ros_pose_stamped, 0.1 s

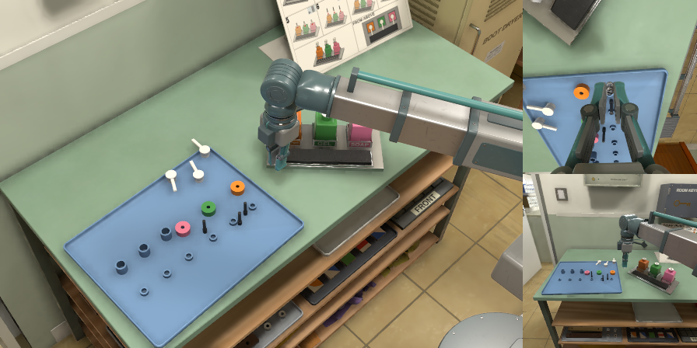R 627 334 117, 0 1 -100, -100 1 0, 9. Base. Camera -8 992 1184, 46 -44 -77, -68 -73 1
pose: {position: {x: 0.6268, y: 0.3344, z: 0.1172}, orientation: {x: -0.704, y: 0.710, z: 0.002, w: 0.004}}
gripper: {position: 0.0086}
base: {forward: 0.0000, left: 0.0000, turn_left: 0.000}

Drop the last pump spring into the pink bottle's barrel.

pose: {position: {x: 0.6205, y: 0.2649, z: 0.1252}, orientation: {x: -0.704, y: 0.710, z: 0.000, w: 0.002}}
gripper: {position: 0.0062}
